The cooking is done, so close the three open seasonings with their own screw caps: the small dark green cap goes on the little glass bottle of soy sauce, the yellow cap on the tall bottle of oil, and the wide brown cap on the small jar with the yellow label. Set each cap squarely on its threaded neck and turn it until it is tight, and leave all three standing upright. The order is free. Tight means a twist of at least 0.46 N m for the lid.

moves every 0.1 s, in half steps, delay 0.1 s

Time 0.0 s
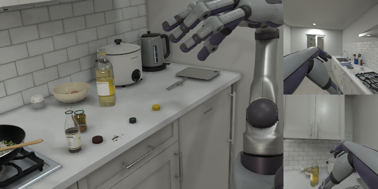C520 R543556570421559516473443578106t516488636i528615637m505616638r482616634 L521528379421562505545551574106t517512636i528385637m506384638r482384634

hold
Rm500498500
Rm500480500r501490502
Rm500458495r504459498
Rm500436476r506431479
Rm500441461r505431459
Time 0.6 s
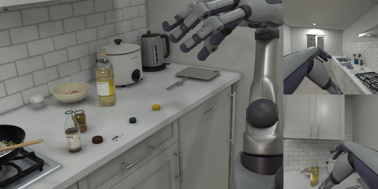C520 R543556570421559516473443578101t516488636i528615637m506596638r484602636 L521528379421562505545551574106t517512636i528385637m506384638r482384634

Rr503458464
Rr501483474
Rr500495488
Ri500499500r500497492
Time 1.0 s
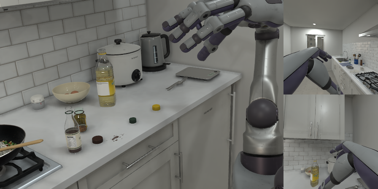C520 R543556570421559516473444578072t517488636i528615637m506537600r489533594 L521528379421562505545551574106t517512636i528385637m506384638r482384634

R493512505499502499500t500506501i499494501
R485534511493506496500t500511501i499488501
R475554518490510493500t500513501i499486501
R469568523485512492500t500512500i499489500
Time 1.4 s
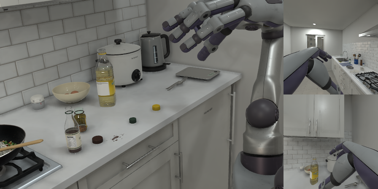C520 R541561572422561516475447581059t517496637i527606639m505537599r489531588 L521528379421562505545551574106t517512636i528385637m506384638r482384634

R464578524481514491500t500512500i499490500
R462586527481516491500t500511500i499490500
R463590529482516490500t500506500i500495500m500499499r500500499
R463590529481516488500t499500500i500501500m500500499r500501500
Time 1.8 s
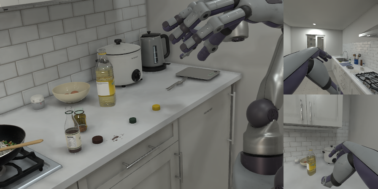C520 R533578577428568517482459589038t517510637i526592639m506537599r489531588 L521528379421562505545551574106t517512636i528385637m505384638r482384634

R460592529480516490500t500502500i500498500r500501500
R459592530480516490500t500510499i499489499m500499498r500499498
R459592530480518490500t500499500i500501500m500500501r500499500
R459594530481518488500t500499500i500500499m500500501
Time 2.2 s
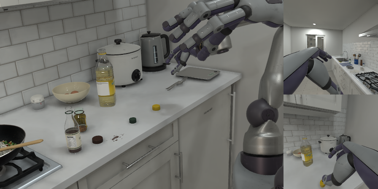C520 R525598583436575514490474596029t517515637i526586638m505536597r489531587 L521528379421562505545551574106t517512636i528385637m505384638r482384634

R459594530481518488500t500497500i500503500
R460590529480516490500
R460590529481516491500
R460590529482518490500
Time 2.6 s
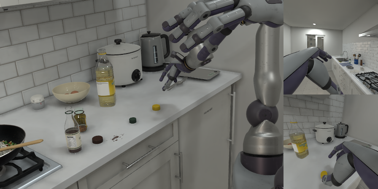C520 R517618589443582510501489599033t516513637i526589638m505536599r489530588 L521528379421562505545551574106t517512636i528385637m505384638r482384634

R466582526484516488500
R474562520488512492500
R484538512493508496500
R492518506
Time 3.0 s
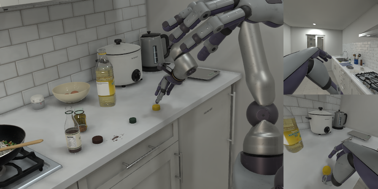C520 R510634594450586506511499599033t516513637i526589638m506536599r489530588 L521528379421562505545551574106t517512636i528385637m505384638r482384634

hold
R500500500500500500500
hold
R500504500t500505500i500496500
R497512503t500506500i500495500
R497522506i500495500
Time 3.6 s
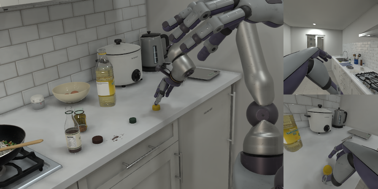C520 R510636595450587506512500599032t516514637i526589638m505536599r489530588 L521528379421562505545551574106t517512636i528385637m506384638r482384634

R496530507t500505500i499495500m500500499
R497536506t500499500i500499500m500501500
R499536504t500503500i499495500m500500499
R500528500t500499500i500501500m500500501
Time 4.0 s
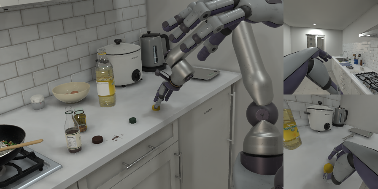C520 R509641596450587506512500599023t516520637i525583638m505536598r489530588 L521528379421562505545551574106t517512636i528385637m505384638r482384634

R500520500i500501500
R500518500
hold
Rt496499501
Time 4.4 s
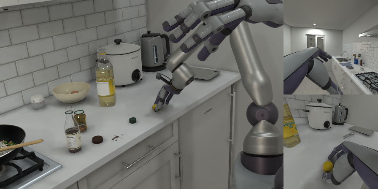C520 R509645596450586505512501599024t519520636i525583638m505536599r489530588 L521528379421562505545551574106t517512636i528385637m505384638r482384634

hold
Rt495498501
R496512499t494498501
R496504499
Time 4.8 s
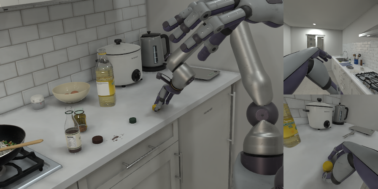C520 R509645596449586504511502599023t519520637i525583638m505536599r489530588 L521528379421562505545551574106t517512636i528385637m505384638r482384634

R496500499t494497500
Rt494497500
hold
Rt495497500
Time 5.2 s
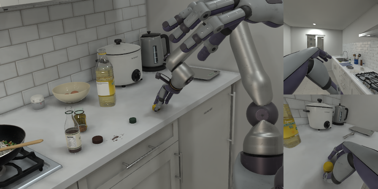C520 R509644596450586505512501599024t517520637i525583638m505536599r489530588 L521528379421562505545551574106t517512636i528385637m506384638r482384634

hold
Rt498504500i499495500
Rt500505500
Rt500505500i500495500
Rt500506500i500494500
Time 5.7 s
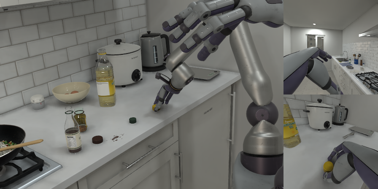C520 R509644596450586505512500599020t517521637i525579638m506536599r489530588 L521528379421562505545551574106t517512636i528385637m505384638r482384634

Ri499495500
Rt499507499i499494500
Rt499507499i500494500
Rt499504499i500497500
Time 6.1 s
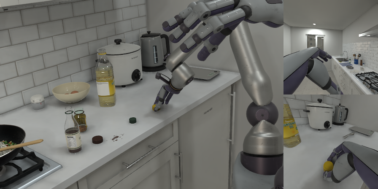C520 R509644596450586505512501599015t518523637i524573638m506536599r489530588 L521528379421562505545551574106t517512636i528385637m505384638r482384634

Rt499507498i500494498m500500498r500500499
Rt499514497i499489496m500498495r500499496
Rt500519496i499484495r500498495
Ri499485495m500498495r500499495
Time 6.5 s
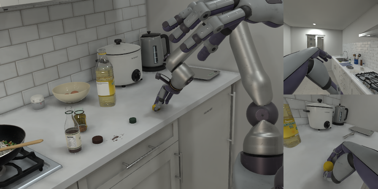C520 R509644596450586506512500599013t518524637i524571638m505535596r489530586 L521528379421562505545551574106t517512636i528385637m506384638r482384634

Rm500498495r500499495
Rm500498495r500499495
Rm500498495r500499495
Rm500499495r500499495
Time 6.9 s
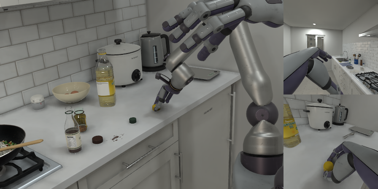C520 R509644596450586506512500599011t518524637i524571638m505533590r489528579 L521528379421562505545551574106t517512636i528385637m505384638r482384634

Rm500499495r500499495
R501498501m500499495r500500495
R501486501m500499495r500500496
R497474494t501516497i499487496m500499495r500500497
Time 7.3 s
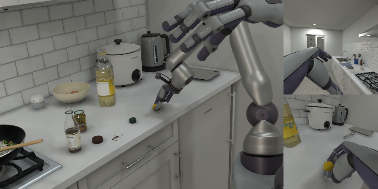C520 R509644596450587506512500599010t516525637i524571638m505532584r489527573 L521528379421562505545551574106t517512636i528385637m506384638r482384634

R492464479t503511498i500492498m500500496r500500498
R485466460t503508499i499494499m500501497
R478480437i499494498m500501499
R474500431t503510498i499491497r500501500
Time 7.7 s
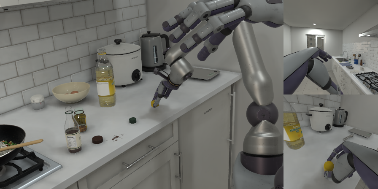C520 R507637590450587506512500599010t516525637i524572638m506532579r489527571 L521528379421562505545551574106t517512636i528385637m506384638r482384634

R477514439t502511498i499489497
R485524457t502510498i499490497
R493528478t502508499i499492498
R497528494
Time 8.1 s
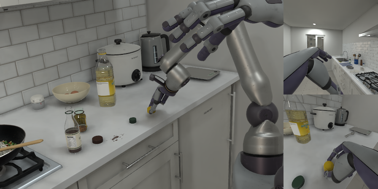C520 R503641578451587506512500599010t516525637i524572638m506532579r489528571 L521528379421562505545551574106t517512636i528385637m506384638r482384634

R500520500m500500501
R501514501
R501506501
Rt502509498
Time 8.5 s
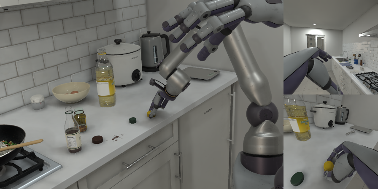C520 R503644578450587506512500599011t517525637i524572638m506532580r489528571 L521528379421562505545551574106t517512636i528385637m506384638r482384634

Rt501511498i499490497
Rt501512497i499488496m500500499
Rt501507499i500493498
Rt500501500i500499500m500499500
Rt500499500i500501500m500500501
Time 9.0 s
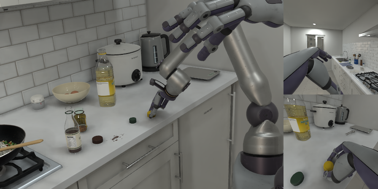C520 R503644578450587506512500599011t518525637i524572638m505532579r489528571 L521528379421562505545551574106t517512636i528385637m505384638r482384634

Rt500498500i500502500
Rt500497500i500502500
Rt500496500i500502500
Rt499492500i501508500m500501505r500500505
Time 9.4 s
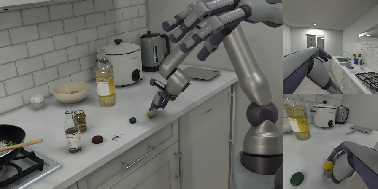C520 R503644578450587506512500599013t518524637i525575638m506532580r489528571 L521528379421562505545551574106t517512636i528385637m505384638r482384634

Rt499491500i501508500m500502510r500501510
Rt498492500m500502513r500501510
Rt497494500m500503512r500502510
Rm500503508r500502508
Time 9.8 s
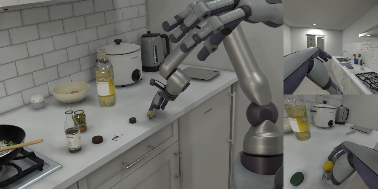C520 R503644578450587506512500599025t518517637i525583638m505534591r489529581 L521528379421562505545551574106t517512636i528385637m506384638r482384634

Rm500502505
hold
Rt497498500r500500501
Rt497499500r500500501
hold
Lr500505501
Rt497500500 Lr502525501
Lr505558489
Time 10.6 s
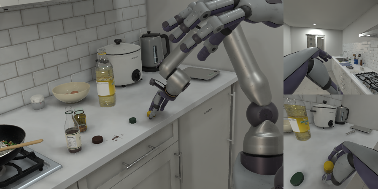C520 R503644578450587506512500599028t517516637i525583638m505536598r489531588 L521528379421562505545551574106t517512636i528385637m506384638r482385634

Lr506573465
Rt496501500 Lr504557456
Lr502526471
Lr500507489
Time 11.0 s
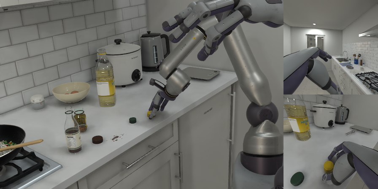C520 R503644578450587506512500599027t517516637i525583638m506536598r489531588 L521528379421562505545551574106t517512636i528385637m506384638r489461606

Lr500503493
R500494500t496501499
R500470500t496502499
R499450501t500501500
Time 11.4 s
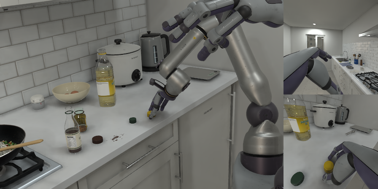C520 R503644578450587506512500599027t515517637i525583638m505536598r489531588 L521528379421562505545551574106t517512636i528385637m505384638r489469590

R500442500t503502500 Lr500500499
R500452500
R500472500t502501500
hold
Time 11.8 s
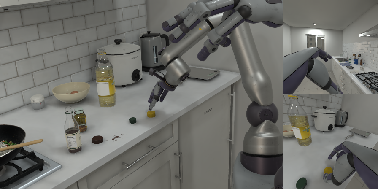C520 R503633578451587506512500599025t516519636i525583638m506536598r489531588 L521528379421562505545551574106t517512636i528385637m505384638r489469588

hold
hold
R513482504502502507500t500499500i500501500
R527462506502502515500
R541442508503502524500
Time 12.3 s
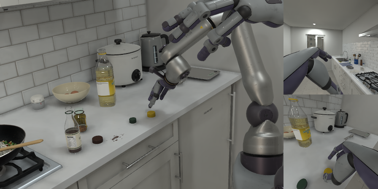C520 R503632578450586506512500599024t516519636i525583638m505536598r489531588 L521528379421562505545551574106t517512636i528385637m505384638r489469588

R549430509506504529500
R553422510506504532500
R553422510504504531500
R554420511506506532500
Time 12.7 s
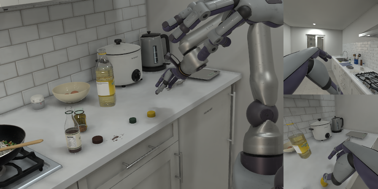C520 R513616580433573511515499599025t516518636i525584638m506536598r489531588 L521528379421562505545551574106t517512636i528385637m505384638r489469588

R551424509506506532500
R553422510506504532500
R550426510506504529500
R540442509503504524500
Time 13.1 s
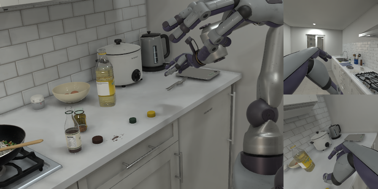C520 R524598583417554516518499598025t516518636i525584638m505536598r489531588 L521528379421562505545551574106t517512636i528385637m506384638r489469588

R527460506501502517500
R513480504502500510500
R504494501
hold
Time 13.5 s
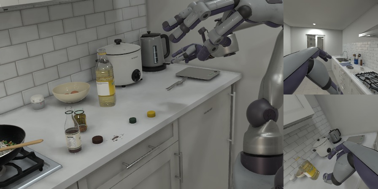C520 R530588584411542518520500598025t516518636i525584638m506536598r489531588 L521528379421562505545551574106t517512636i528385637m506384638r489469588

hold
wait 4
L497512521497506500500t500495501i499505501m500506500
L491524546493512499500t500489501i499511501m500511500
L485538570491516498500t500488501i499513500m500512500
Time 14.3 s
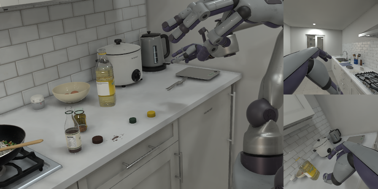C520 R530588584411542518520500598025t516518636i525584638m506536598r489531588 L521529381421562506546551573106t517511636i528386638m505385638r489469588

L483546584490520496500t500488500i499510500m500512500
L480550590489524498500t500489500i499510500m500512500
L480550590489524498500t500488500i499511500m500512500
L480550590490524496500t500488500i499510500m500512500
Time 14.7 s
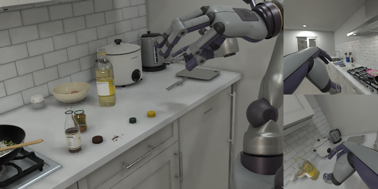C520 R530588584411542518520500598025t516518636i525584638m505536598r489531588 L517538399424563512556556561078t517496637i527401638m505401638r489469588

L482548592490524496500t500496500i499509500m500505500
L482548592489524498500t500497500i500504500m500505500
L480548590489524498500t500501500i500500499m500501500
L479550592489524498500t500494499i500502499m500505499r500501498
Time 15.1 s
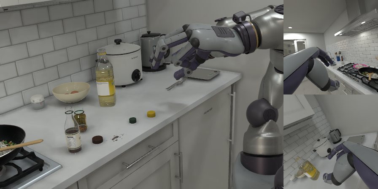C520 R530588584411542518520500598025t516518636i525584638m505536598r489531588 L513549419428566519566560545059t517487637i526412638m505411638r489469588

L480550590489524498500t500499500i500501500m500501500r500501500
L481550593489524498500t500497500i500502500m500502500r500500499
L479548592490524496500t499500500m500499500r500499501
L479548592490522496500t500499500m500499500
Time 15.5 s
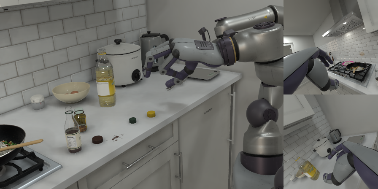C520 R530588584411542518520500598025t516518636i525584638m506536598r489531588 L508560439433570525574562527054t517484637i526413638m505414638r489470588

L479548592490522496500r500500501
L481548593488522495500
L481550593490520493500
L481548593490518493500
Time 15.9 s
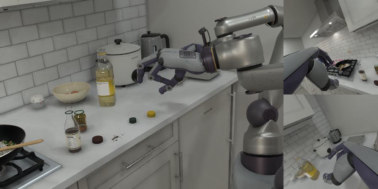C520 R530588584411542518520500598025t516518636i525584638m506536598r489531588 L504571460440574529579560509053t516483637i526414638m505413638r489469588

L479548594490516491500
L478548596488516489500
L478546593488514489500
L479546592489512488500
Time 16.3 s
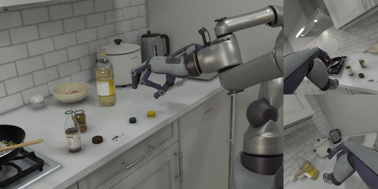C520 R530588584411542518520500598025t516518636i525584638m505536598r489531588 L500582480449581529583555494053t517483637i526414638m505413638r489469588

L481548593491510486500
L479548594489510485500
L479548597487510485500
R500500500500500500500 L479548594487508485500
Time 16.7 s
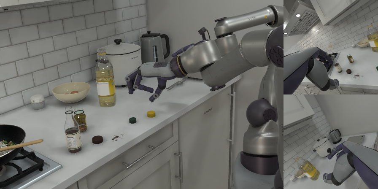C520 R530588584411542518520500598025t516518636i525584638m505536598r489531588 L495593501460588525588544483053t517483637i526414638m505413638r489469588

R500500500 L481548596489508485500
L478548596489508485500
L479546594489508485500
L478550596488508484500
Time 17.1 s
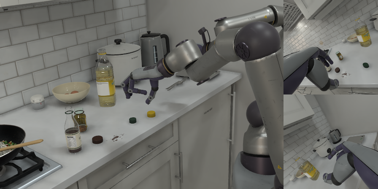C520 R530588584411542518520500598025t516518636i525584638m506536598r489531588 L492602519471594519591533475053t517483637i526414638m505413638r489469588

L479548594487508485500
L478548596488508486500
L479546594489508485500
L478548596489508485500
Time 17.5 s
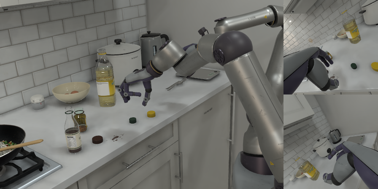C520 R530588584411542518520500598025t516518636i525584638m505536598r489531588 L487614541486598510592517466053t517483637i526414638m505413638r489469588

L481548593488508486500
L483556579491508489500
L486560563494506492500
L489554539497502494500
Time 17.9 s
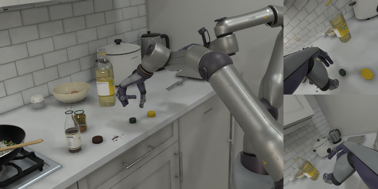C520 R530588584411542518520500598025t516518636i525584638m505536598r489531588 L483626560498600502591503459053t517483637i526414638m506413638r489469588

L495542514499500499500
L497520500
hold
L500498500
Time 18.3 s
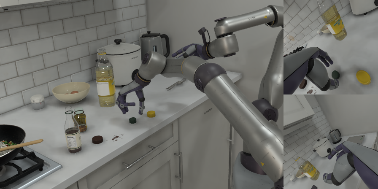C520 R530588584411542518520500598025t516518636i525584638m505536598r489531588 L482634565500600500591499458053t517483637i526414638m506413638r489469588

hold
L500500500t500498500i500502500m500502500
L497508497t500495500i500504500m500505500
L494516495i500505500
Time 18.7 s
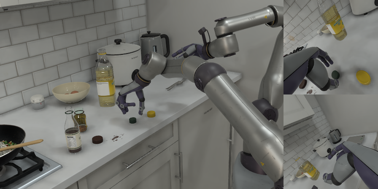C520 R530588584411542518520500598025t516518636i525584638m505536598r489531588 L482635565500600500591500458051t517483637i526415638m506414638r489469588

L493524496t500498500i500501500m500501500
L494528497t501490499i500505500m500505499r500501497
L497530497t500499500i500500501m500501500r500500499
L499526499t500492499i500505500m500505499r500500498
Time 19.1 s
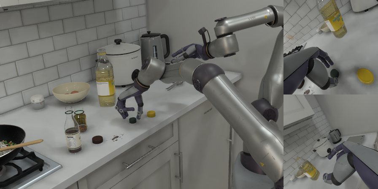C520 R530588584411542518520500598025t516518636i525584638m506536598r489531588 L480640564500600500591500458039t517475636i525420638m506419637r489470587

L500522500t499503500i500499500m500499500r500499502
L500516500
L500510500m500498501
Lt500504501
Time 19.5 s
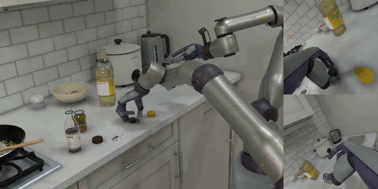C520 R530588584411542518520500598025t516518636i525584638m506536598r489531588 L480643564500600500591501458037t517474636i525421638m505421637r489469588

Lt500505501m500498501
Lt500505501i500498500
Lt500506501i500499500m500497501
L501508499
L501504499t500507501i500501500m500496502
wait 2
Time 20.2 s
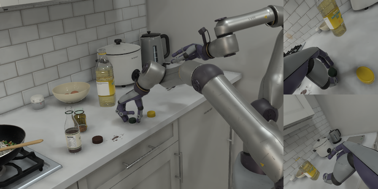C520 R530588584411542518520500598025t516518636i525584638m505536598r489531588 L480643564500600500591500458042t517478637i525419638m505420637r489469589

Lt500498500i500502500m500500501
Lt500493500i500504500m500505500
Li500504500
Lt500493500i500504500m500506500
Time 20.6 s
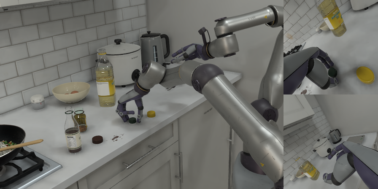C520 R530588584411542518520500598025t516518636i525584638m505536598r489531588 L480643564499600500591501458039t517477637i525422638m506422638r489469589

Lt500494500i500504500m500505500
Lt500493499i500504500m500505500
Lt500493499i500504500m500505500
Lt500493499i500504500m500505500
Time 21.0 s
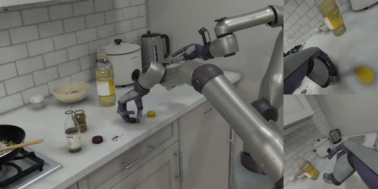C520 R530588584411542518520500598025t516518636i525584638m506536598r489531588 L480643564500600500591500458028t517472637i524427638m506428638r489469589

Lt500498500i500504500m500502500
Li500500499
Lt501488497i500505499m500506498r500501497
Lt502475492i499511497m500512495r500502495
